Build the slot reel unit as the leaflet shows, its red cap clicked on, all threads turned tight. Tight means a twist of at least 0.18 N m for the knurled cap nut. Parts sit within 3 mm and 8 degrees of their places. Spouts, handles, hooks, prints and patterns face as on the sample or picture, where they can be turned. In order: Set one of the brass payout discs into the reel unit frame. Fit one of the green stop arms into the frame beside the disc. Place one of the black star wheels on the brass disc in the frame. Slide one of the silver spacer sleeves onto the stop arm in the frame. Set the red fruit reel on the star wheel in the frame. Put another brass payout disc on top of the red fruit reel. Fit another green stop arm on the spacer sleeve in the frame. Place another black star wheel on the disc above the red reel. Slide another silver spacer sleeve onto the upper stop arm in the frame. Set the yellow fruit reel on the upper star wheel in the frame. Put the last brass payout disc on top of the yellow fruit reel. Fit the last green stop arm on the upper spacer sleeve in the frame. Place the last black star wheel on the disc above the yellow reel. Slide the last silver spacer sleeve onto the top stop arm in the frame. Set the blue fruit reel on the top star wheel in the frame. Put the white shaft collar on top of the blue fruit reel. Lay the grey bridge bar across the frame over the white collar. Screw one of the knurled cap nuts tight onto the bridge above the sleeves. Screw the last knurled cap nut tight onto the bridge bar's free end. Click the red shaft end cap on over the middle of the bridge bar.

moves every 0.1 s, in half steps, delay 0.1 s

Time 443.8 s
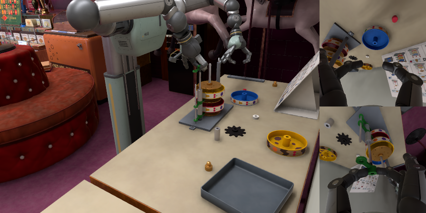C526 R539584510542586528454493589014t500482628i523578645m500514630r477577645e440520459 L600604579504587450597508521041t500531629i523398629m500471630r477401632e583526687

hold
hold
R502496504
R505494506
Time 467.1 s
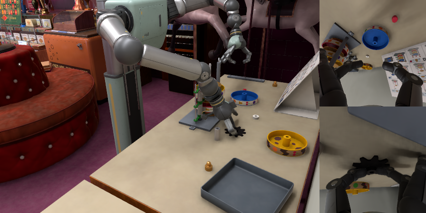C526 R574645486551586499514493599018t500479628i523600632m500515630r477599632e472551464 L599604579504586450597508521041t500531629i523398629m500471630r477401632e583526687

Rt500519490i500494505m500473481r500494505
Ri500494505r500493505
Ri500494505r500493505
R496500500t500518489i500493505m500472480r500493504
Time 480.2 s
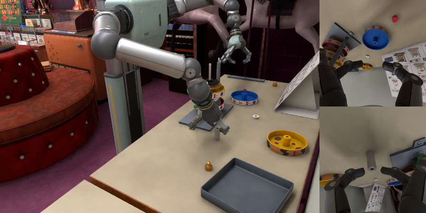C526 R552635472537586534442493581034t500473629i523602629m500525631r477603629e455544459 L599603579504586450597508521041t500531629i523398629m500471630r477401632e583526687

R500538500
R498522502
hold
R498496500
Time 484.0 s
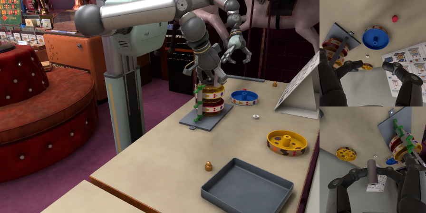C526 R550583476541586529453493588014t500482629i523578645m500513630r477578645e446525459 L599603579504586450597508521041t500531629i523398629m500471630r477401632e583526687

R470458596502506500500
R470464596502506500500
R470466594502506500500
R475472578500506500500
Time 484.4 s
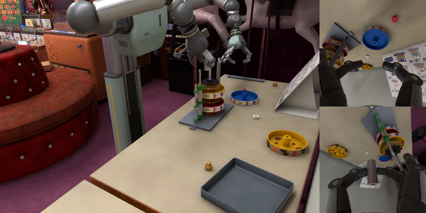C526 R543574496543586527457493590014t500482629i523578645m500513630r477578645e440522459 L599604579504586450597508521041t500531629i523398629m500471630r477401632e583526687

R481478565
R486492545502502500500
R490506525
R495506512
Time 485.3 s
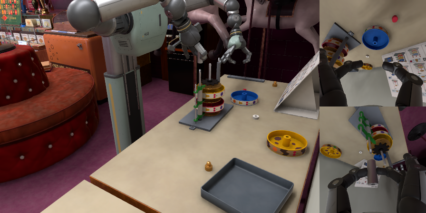C526 R539572509544586526460493591014t500482629i523578645m500513630r477578645e441520459 L599604579504586450597508521041t500531629i523398629m500471630r477401632e583526687

R500522502
R500520502
hold
hold
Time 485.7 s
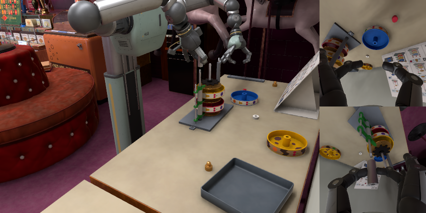C526 R540577510544586526460493591014t500482629i523578645m500513630r477578645e441522459 L599604579504586450597508521041t500531629i523398629m500471630r477401632e583526687

R498498502
hold
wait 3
R498502500498500500500
R498506502
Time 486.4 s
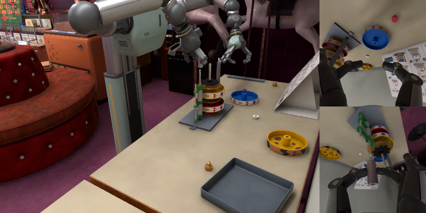C526 R540577510544586526460493591014t500482629i523578645m500513630r477578645e441522459 L599604579504586450597508521041t500531629i523398629m500471630r477401632e583526687

R498508504498500502500e508494501
R498508504496500502500
R498508502
R498510500
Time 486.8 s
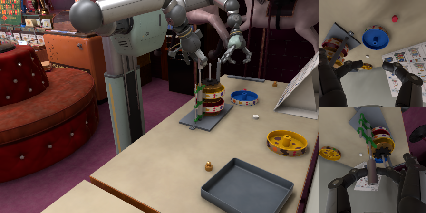C526 R540579510543587524460495591014t500482629i523578645m500513630r477578645e442522459 L599604579504586450597508521041t500531629i523398629m500471630r477401632e583526687

R498508500
R498508500
R498508502
R498506502
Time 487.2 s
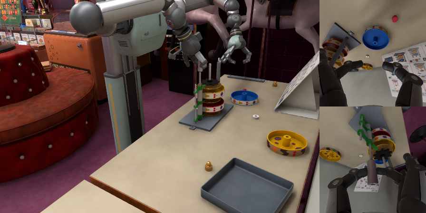C526 R539581510543587524460495592014t500482629i523578645m500513630r477578645e443523459 L599604579504586450597508521041t500531629i523398629m500471630r477401632e583526687

hold
hold
hold
R498508500
R498524500
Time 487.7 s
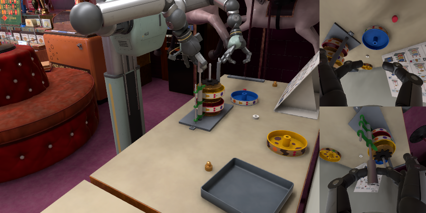C526 R539582510543587524460495591014t500482629i523578645m500513630r477578645e443523459 L599604579504586450597508521041t500531629i523398629m500471630r477401632e583526687

R498542500
R498558500
R498560500
R498546500
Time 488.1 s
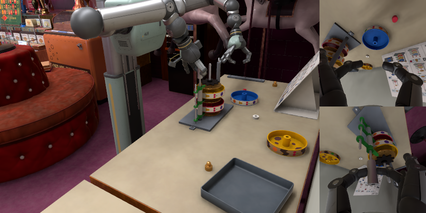C526 R539591510543587524460495591014t500482629i523578645m500514630r477578645e443527458 L599603579504586450597508521041t500531629i523398629m500471630r477401632e583526687

R498526500
R498514502
R498508502
hold
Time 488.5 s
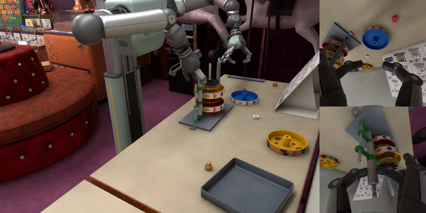C526 R540598510544587524460495591014t500482629i523578645m500514630r477578645e443531458 L599604579504586450597508521041t500531629i523398629m500471630r477401632e583526687

hold
R498504500t500514491m500477485 L501512492
Rt500506497m500490495 L501528484500500502500
Rt500499500m500499500 L502546474
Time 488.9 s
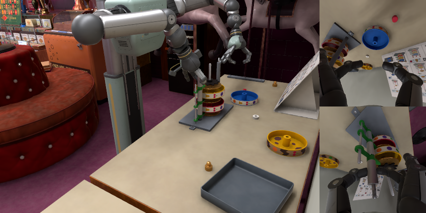C526 R540598510544587524460495592014t500482628i523578645m500514630r477578645e443531458 L600605578504586450597508521041t500531629i523398629m500471630r477401632e583526686

Rm500500501 L503560466500500504500
Rt500499500m500501500 L503570462498500504500
R498498502t500499500 L503574464498500504500
R498486502t500497500m500502499 L500564476e517520459
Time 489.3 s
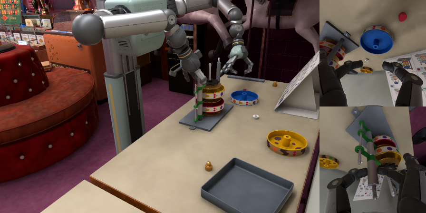C526 R540599510543587524460495592017t500481628i523578645m500515631r477578645e443531458 L600618571501586450597511521041t500531629i523398629m500471630r477401632e588529678

R498470502t500493500i500507497m500507499r500507497 L499550490
R498448502t500491501i500514492m500510500r500514492 L498536498
R498432504t500494500i500514492m500508500r500515491e502466502 L498520502
R500430504t500498501i500513491m500504501r500513491e504466502 L498510502
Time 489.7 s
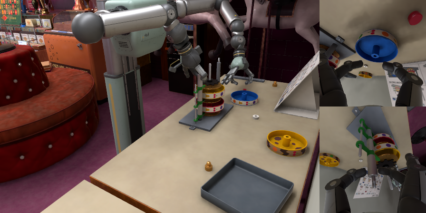C526 R540592510543587524460495592028t500476628i523584642m500521630r477584642e443529458 L601630567500586449597512521041t500531629i523398629m500471630r477401632e591534672

R500434500i500512491m500501500r500512491e506468504
R499454490498492502500i500509493r500509493
R498474478494484501500i500506495r500506495
R497498460490472503500i500503497
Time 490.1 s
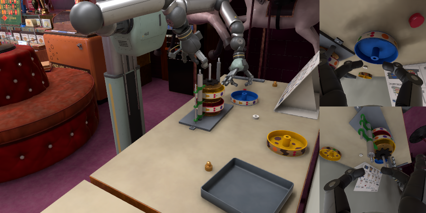C526 R540579509542587524458495591034t500474629i523599632m500525631r477599632e443522459 L601631567500586449597512521041t500531629i523398629m500471630r477401632e591534671

R495518441485460507500
R494534423481448508500r500501499
R493540413479440508500e530474506
R492542407477436508500e537452513
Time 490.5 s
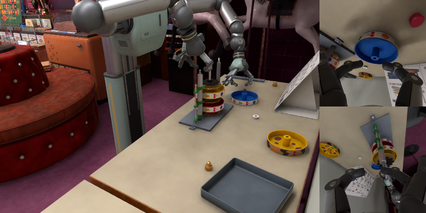C526 R539582497531592525434502575034t500474629i523602629m500525630r477602629e445522459 L601631567500586449597512521041t500531629i523398629m500471630r477401632e591534671

R494538407475436508500e547450516
R492540407473436508500e557456519
R491540409475436508500
R491540409475436508500
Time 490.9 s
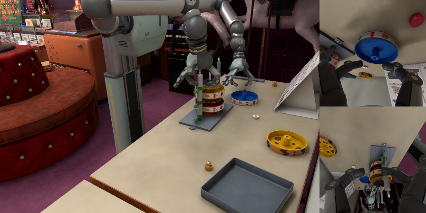C526 R538592476514597520406506535034t500474629i523602629m500525630r477602629e454512462 L601631567500586449597512521041t500531629i523398629m500471630r477401632e591534671

R493538415475440508500
R494532429479448506500
R495526443484458505500
R495518461488470505500
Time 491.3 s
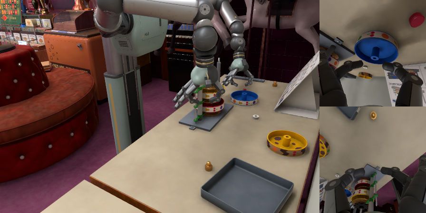C526 R537600457502600507401503489034t500474629i523602629m500525630r477602629e464510465 L601631567500586449597512521041t500531629i523398629m500471630r477401632e591534671

R496510476490480503500
R497504488
hold
R498500502500500500500
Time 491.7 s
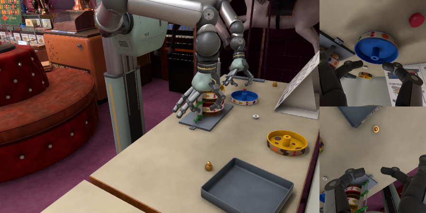C526 R536603450499600500404499473034t500474629i523602629m500525630r477602629e467510466 L601631567500586449597512521041t500531629i523398629m500471630r477401632e591534671

hold
hold
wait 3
R498498504
hold
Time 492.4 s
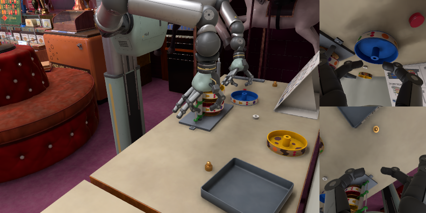C526 R536604450499600500404499473034t500474629i523602629m500525630r477602629e467510466 L601631567500586449597512521041t500531629i523398629m500471630r477401632e591534671

hold
hold
L501508488
L502522474
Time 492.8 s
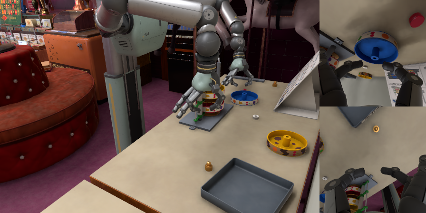C526 R536604450499600500404499473034t500474629i523602629m500525630r477602629e467510466 L601632567500586449597512521041t500531629i523398629m500471630r477401632e591534671

L503532468
L503538468
L502534480
L499526494
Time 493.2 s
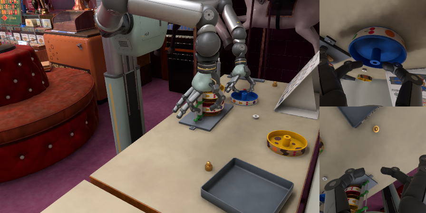C526 R536604450499600500404499473034t500474629i523602629m500525630r477602629e467510466 L602639560500586449597512521041t500531629i523398629m500471630r477401632e593537663

L498512502
hold
hold
hold
hold
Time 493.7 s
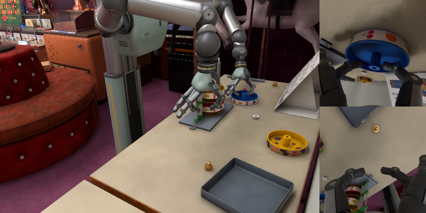C526 R536604450499600500404499473034t500474629i523602629m500525630r477602629e467510466 L602642560500586449597512521041t500531629i523398629m500471630r477401632e594539661

Lt500496500m500503500r500496497
L498498504t500494500m500505500
hold
Lm500505500
Lt500497500m500505500
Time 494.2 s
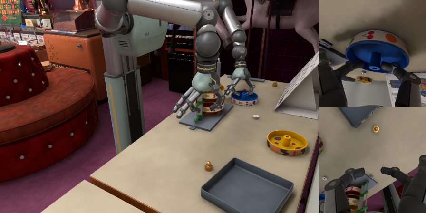C526 R536604450499600500404499473034t500474629i523602629m500525630r477602629e467510466 L602642560500586449597512521033t500526629i523398629m500475630r477398630e594539662

Lm500505500
Lt500497500m500505500
Lt500497500m500505501
Lt500496500m500505501
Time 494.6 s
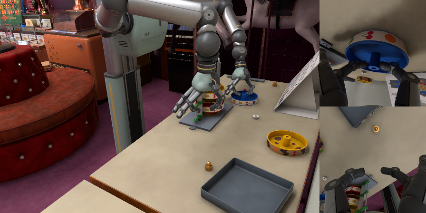C526 R536604450499600500404499473034t500474629i523602629m500525630r477602629e467510466 L602642560500586449597512521025t500524629i523398629m500480630r477398629e594539662

Lt500496500m500505500
Lt500501500m500503500
Lt500496497i500502502m500509495r500502502
Lt500490494i500506505m500518489r500505504
Lt500484490m500524482r500506505
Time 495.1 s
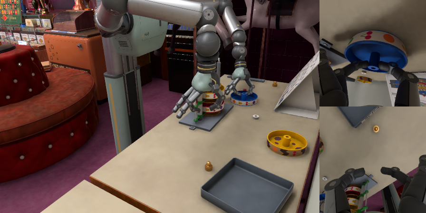C526 R536604450499600500404499473034t500474629i523602629m500525630r477602629e467510466 L602642560500586449597512521019t500522630i523398629m500485631r477398629e594539662

Lt500484490i500506505r500506505
L498496502t500482489i500506505m500526482r500506505
L498486502t500484491i500507505m500522486r500506505
L500472500t500488494i500507505m500517491r500507505
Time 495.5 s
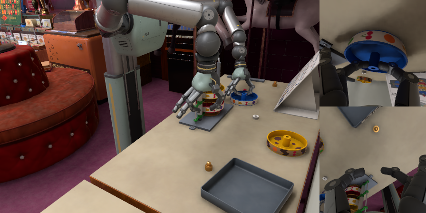C526 R536604450499600500404499473034t500474629i523602629m500525630r477602629e467510466 L602642560500586449597512521018t500521629i523404635m500486630r477404635e594539662

L498454498t500489494i500507504m500515492r500506504
L498438498t500487493i500507504m500518490r500503502
L498420496t500485491i500506504m500521487r500503502e497460510
L499404492t500484490i500506503m500523484e496454504
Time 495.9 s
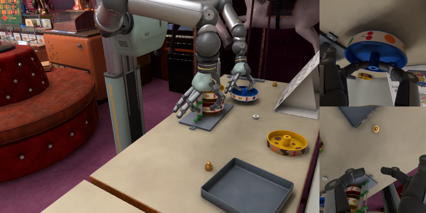C526 R536604450499600500404499473034t500474629i523602629m500525630r477602629e467510466 L602633560500586449597512521017t500521630i523413641m500486631r477411640e593536664

L497400488t500482489m500526482e496456502
L497396486t500480487i500502501m500528479e496458502
L497394486i500502501m500528480e494452496
L497394488i500503501e493450493
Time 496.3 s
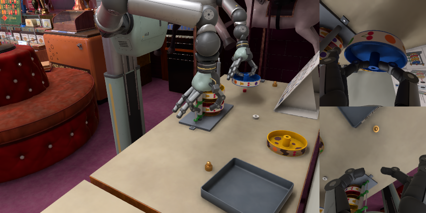C526 R536603450499600500404499473034t500474629i523602629m500525630r477602629e467510466 L602612558501586449597512521017t500521630i523419644m500486631r477413641e592526666

L497396488i500502501r500499499e493454491
L495394484498498500500e493456489
L482404480500496502500i500501500r500500499e493458483
L466410475500492502500r500503501e494458475
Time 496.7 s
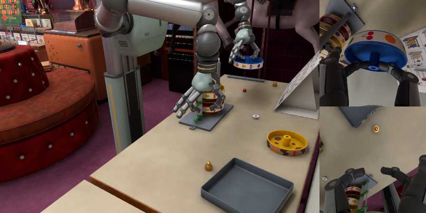C526 R536604450499600500404499473034t500474629i523602629m500525630r477602629e467510466 L601589554501586449597512522017t500521630i523421645m500486631r477413641e590515665

L445428467500484500500r500505502e495458465
L425448460500480500500r500506503e496460452
L409468456500476500500r500507503e495460435
L405482456500474500500e494460423
